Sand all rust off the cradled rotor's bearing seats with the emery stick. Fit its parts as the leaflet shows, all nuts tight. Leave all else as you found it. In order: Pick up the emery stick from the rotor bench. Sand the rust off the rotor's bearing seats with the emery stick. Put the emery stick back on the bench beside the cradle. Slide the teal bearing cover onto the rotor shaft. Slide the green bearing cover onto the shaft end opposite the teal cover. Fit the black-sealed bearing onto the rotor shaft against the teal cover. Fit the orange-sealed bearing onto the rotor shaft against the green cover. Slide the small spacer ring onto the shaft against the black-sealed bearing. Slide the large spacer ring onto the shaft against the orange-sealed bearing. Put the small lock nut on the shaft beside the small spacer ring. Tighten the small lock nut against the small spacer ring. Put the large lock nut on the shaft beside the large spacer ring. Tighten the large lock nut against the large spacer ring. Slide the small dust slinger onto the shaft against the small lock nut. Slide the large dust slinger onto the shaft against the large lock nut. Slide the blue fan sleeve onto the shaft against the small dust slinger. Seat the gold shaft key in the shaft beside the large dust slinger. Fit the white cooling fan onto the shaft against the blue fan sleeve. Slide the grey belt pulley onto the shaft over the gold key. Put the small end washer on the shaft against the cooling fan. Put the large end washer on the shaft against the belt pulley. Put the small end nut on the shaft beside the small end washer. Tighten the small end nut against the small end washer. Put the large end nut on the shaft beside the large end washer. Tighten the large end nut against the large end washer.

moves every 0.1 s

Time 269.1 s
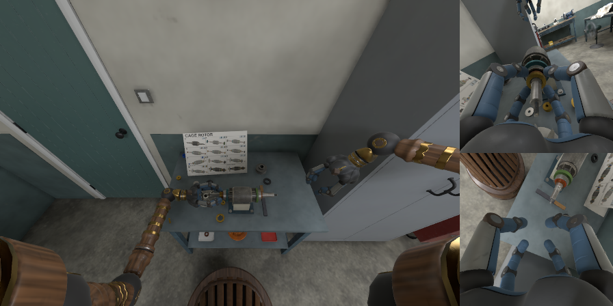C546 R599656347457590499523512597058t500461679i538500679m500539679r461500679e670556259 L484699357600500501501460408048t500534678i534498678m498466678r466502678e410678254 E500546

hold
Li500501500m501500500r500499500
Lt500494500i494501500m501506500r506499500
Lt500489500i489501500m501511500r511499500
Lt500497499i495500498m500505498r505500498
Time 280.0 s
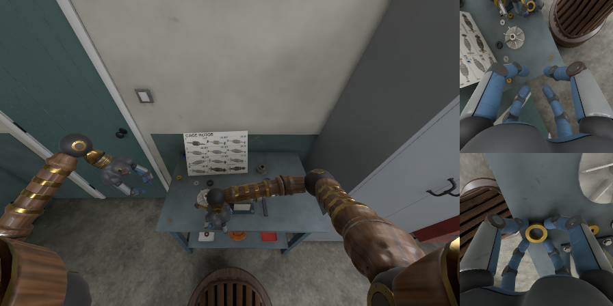C546 R486723329500600500586500551048t500466679i533500679m500534679r466500679e588632334 L401657345542591501528488405047t500534678i533500679m500467679r467500679e344627249 E500546

Rt500504499i494500498m500494498r506500498
Rt500507496i487500494m500488494r512500494
Rt500512493i479500488m500480489r520500489
Rt500514493i479500488m500480489r521501489
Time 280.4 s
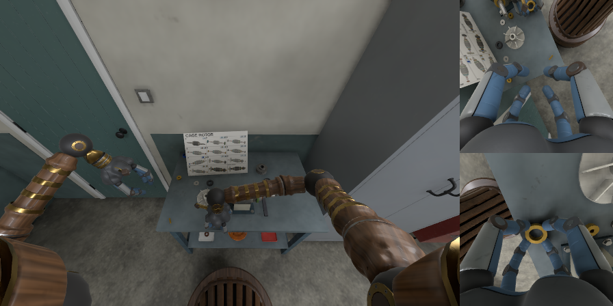C546 R486723329500600500586500551041t500469678i530500678m499530678r469499678e588632334 L401657345542591501528488405047t500534678i533500679m500467679r467500679e344627249 E500546

R501497499i479500489m501481490r520501490
R501494499i480500490
R501491499
R501489499
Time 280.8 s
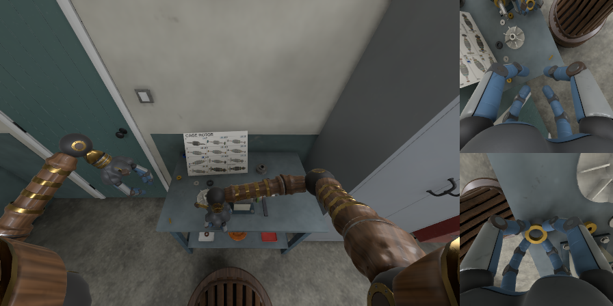C546 R486721329500600500586500551041t500469677i530500677m499530677r469499678e588632334 L401657345542591501528488405047t500534679i533500679m500467679r467500679e344627249 E500546

R500486499
R500485499
R501490499
hold
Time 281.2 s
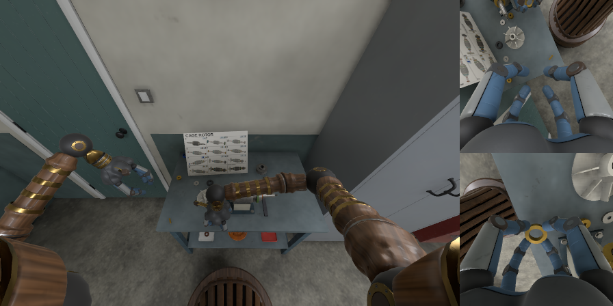C546 R486716329500600500586500551041t500469677i530500677m499530677r469499678e589630335 L401657345542591501528488405047t500534679i533500679m500467679r467500679e344627249 E500546

Ri481499491m502482491
hold
R501497499
R505488500500499502500e507492503
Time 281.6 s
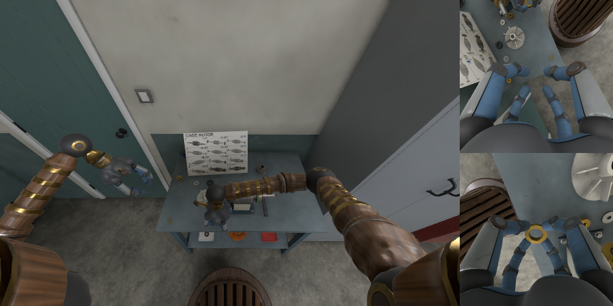C546 R486716329500600500586500551041t500469678i530500678m500530677r469499678e589630335 L401657345542591501528488405047t500534678i533500679m500467679r467500679e344627249 E500546

R510477500499497504500e518487502
R522469501498494508500e539483496
R533465502498490511500e558480487
R539466503498488514500e567478478
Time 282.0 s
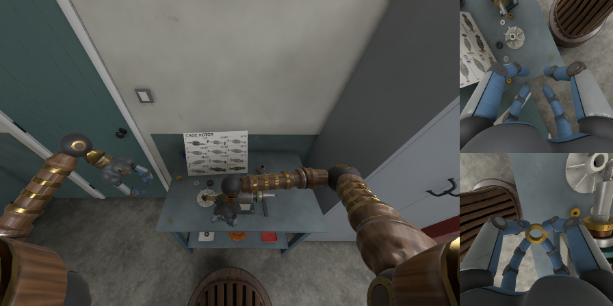C546 R496702330486599497579512561041t500469678i530500678m500530677r469499678e605623333 L401656345543591501528488405047t500534678i533500679m500467679r467500679e344627249 E500546

R540470502497488515500e567480470
R540474503498489514500e564482464
R539476504500489515500e559481459
R539478506501489515500
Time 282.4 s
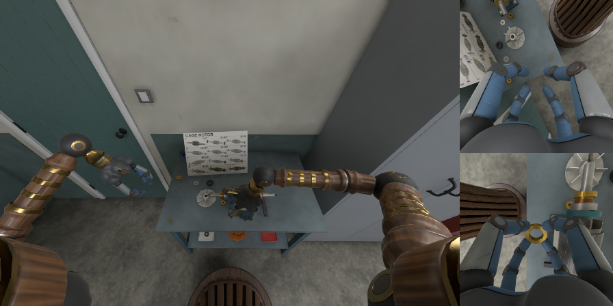C546 R509691331468595493565527571041t500469678i530500678m500530677r469499678e634614318 L401656345542591501528488405047t500534678i533500679m500467679r467500679e344627249 E500546

R540479508503490515500
R540480509505491515500
R540482511506491515500
R539484513507492515500
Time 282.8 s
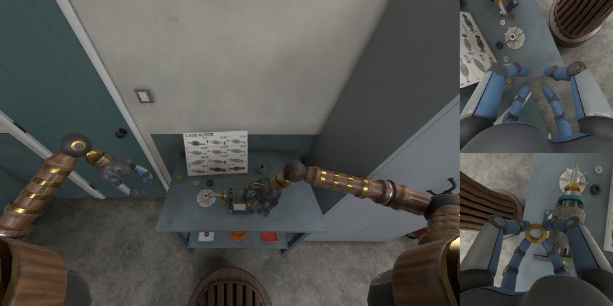C546 R525682336449586493546535582041t500469678i530500678m500530677r469499678e654609295 L400656345542591501528488405047t500534678i533500679m500467679r467500679e344627249 E500546

R539485515509493515500e524500446
R538486515510494515500e518505447
R537488516511495514500e511513450
R535490517512495514500e503521455
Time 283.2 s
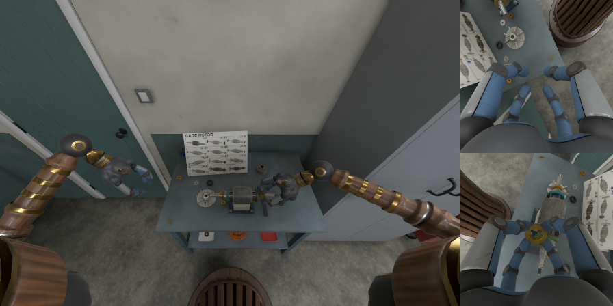C546 R543675345429571500529529591041t500469678i530500678m500530677r469499678e662611271 L400656345542591501528488405047t500534678i533500679m500467679r467500679e343627250 E500546

R534492517512495514500e497526460
R533495515512496514500e492530465
R532499514512496514500
R529504513512495513500
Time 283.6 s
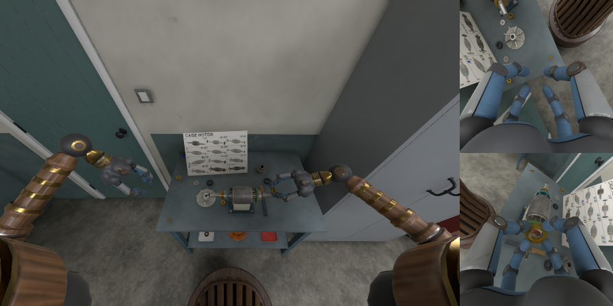C546 R557673352416553506518517597041t500469678i530500678m500530677r469499678e660623254 L400656345542591501528488405047t500534678i533500679m500467679r467500679e343627250 E500546

R527508511511495513500
R524514509511495514500
R522518508511494514500
R519524505510494514500
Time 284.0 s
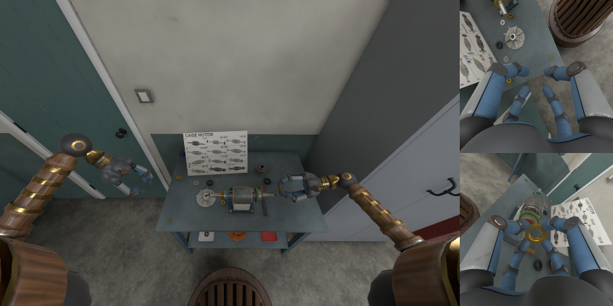C546 R566678356407535506509505599041t500469678i530500678m500530677r469499678e650639250 L400656345542591501528488405047t500534678i533500679m500467679r467500679e343627250 E500546

R516529503510494514500e475528514
R513533502510494514500e475525519
R511535501510494514500e474523524
R507534500509495513500e474521527
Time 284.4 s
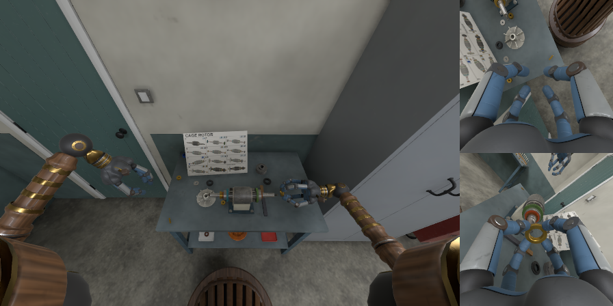C546 R573693358400510501500489599041t500469678i530500678m500530677r469499678e639651256 L400656345542591501528488405047t500534678i533500679m500467679r467500679e343627250 E500546

R503530500508496512500e477516528
R498519500505498508500t500513493i480499490m501483492e484509521
R495509499502499503500
R496502498
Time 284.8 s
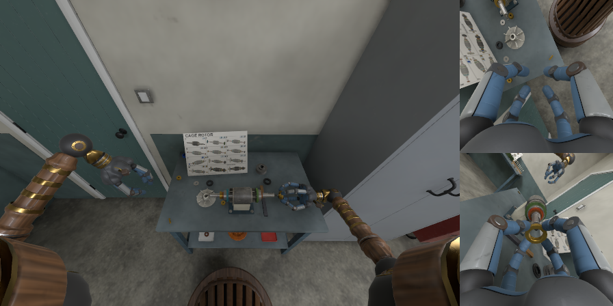C546 R573700357400499499500483598041t500469677i530500678m500530677r469499678e631656264 L400657345542591501528488405047t500534678i533500679m500467679r467500679e343627249 E500546

hold
hold
hold
hold
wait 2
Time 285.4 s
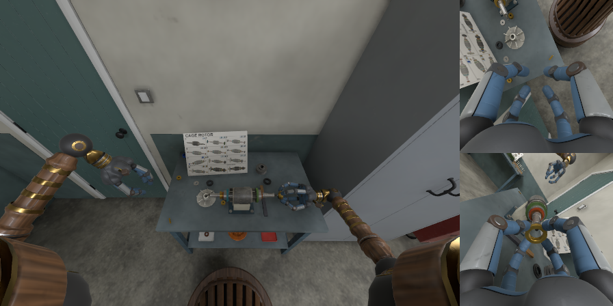C546 R572700358400500499499483599041t500469677i530500678m500530677r469499678e631656264 L400657345542591501528488405047t500534678i533500679m500467679r467500679e343627250 E500546

R499499499
hold
hold
hold
R484499499
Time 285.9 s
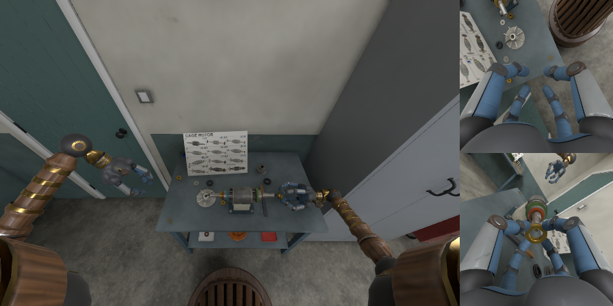C546 R572699358400500499499483599041t500469677i530500678m500530677r469499678e631656264 L400657345542591501528488405047t500534678i533500679m500467679r467500679e343627250 E500546

R468499499
R461499499e489509496
R464498499e491507498
R476499498e494506499
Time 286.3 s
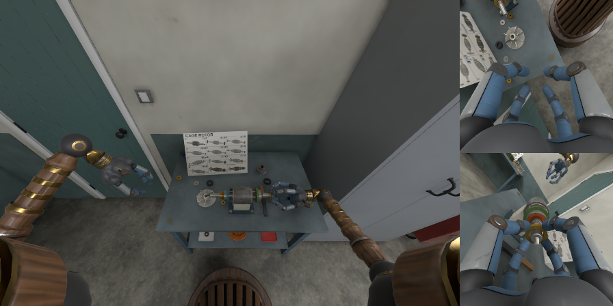C546 R557699358400500499499483599041t500469677i530500678m500530677r469499678e627660262 L400657345542591501528488405047t500534678i533500679m500467679r467500679e344627250 E500546

R488500499
R494500499
R496499499
R496499499
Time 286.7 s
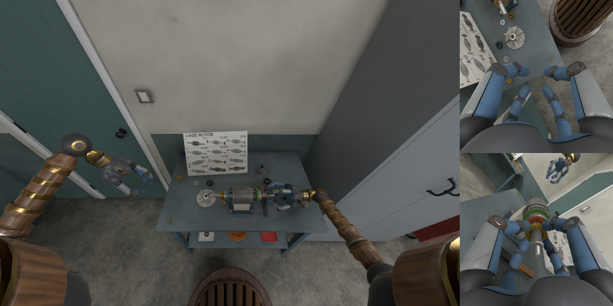C546 R553699357400500499499483599041t500469677i530500678m500530677r469499678e626661261 L400656345542591501528488405047t500534678i533500679m500467679r467500679e343627250 E500546

R495499499
R495499499
R496499499
R495499499
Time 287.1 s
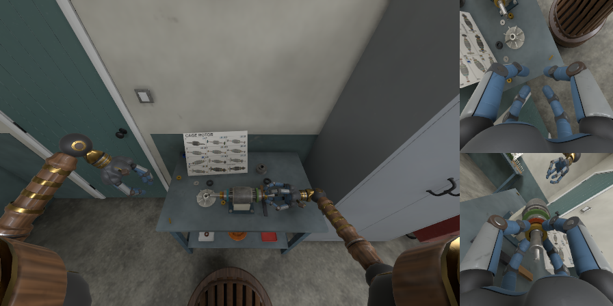C546 R551699358400500499499483599041t500470677i530500678m500530677r469499677e625662261 L400656345542591501528488405047t500534678i533500679m500467679r467500679e344627250 E500546

R495500498r520500490
hold
R500500499
R500500499
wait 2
